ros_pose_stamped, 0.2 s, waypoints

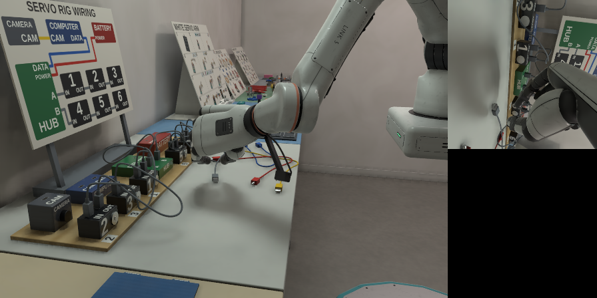R 625 302 70, 22 -82 -52, 97 26 0, 3, tips 30 46 177, 30 88 178, 8 53 98, -14 52 85, -30 52 79. Base. Camera 408 1161 344, 22 -94 -28, -97 -23 1
pose: {position: {x: 0.6245, y: 0.3017, z: 0.0702}, orientation: {x: 0.531, y: 0.693, z: -0.296, w: 0.388}}
gripper: {position: 0.0032}
thumb: {thumb_x: 0.0296, thumb_y: 0.0457, thumb_z: 0.1773}
index: {index_x: 0.0300, index_y: 0.0879, index_z: 0.1779}
middle: {middle_x: 0.0079, middle_y: 0.0525, middle_z: 0.0977}
ring: {ring_x: -0.0139, ring_y: 0.0522, ring_z: 0.0851}
little: {little_x: -0.0300, little_y: 0.0522, little_z: 0.0794}
base: {forward: 0.0000, left: 0.0000, turn_left: 0.000}

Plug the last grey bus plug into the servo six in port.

pose: {position: {x: 0.6265, y: 0.2978, z: 0.0622}, orientation: {x: 0.530, y: 0.693, z: -0.296, w: 0.389}}
gripper: {position: 0.0027}
thumb: {thumb_x: 0.0300, thumb_y: 0.0457, thumb_z: 0.1772}
index: {index_x: 0.0300, index_y: 0.0875, index_z: 0.1785}
ring: {ring_x: -0.0140, ring_y: 0.0515, ring_z: 0.0857}
little: {little_x: -0.0291, little_y: 0.0523, little_z: 0.0794}
base: {forward: 0.0002, left: 0.0000, turn_left: 0.000}
